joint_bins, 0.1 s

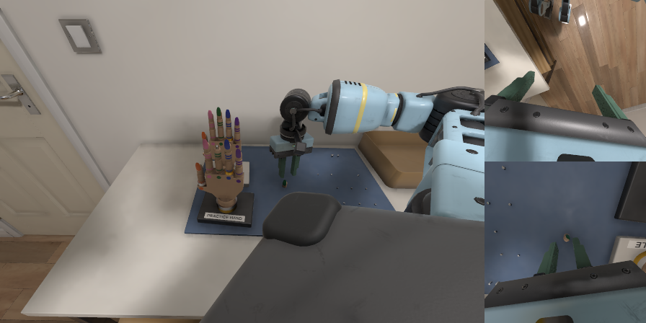R joints 114 98 -91 116 -86 88 -124, 336 -504 71, -9 7 -99, 62 78 0, 28. L joints 142 40 -62 119 130 -115 93, 322 173 366, 0 0 -100, 0 100 0, 110. Torso joints 376. Base. Head -52 40. Camera 177 -67 488, 47 -61 -64, -79 -61 0

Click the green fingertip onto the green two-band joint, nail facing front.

133 129 127 131 126 131 105 66 130 127 129 127 129 127 128 255 126 128 128 128 128 128
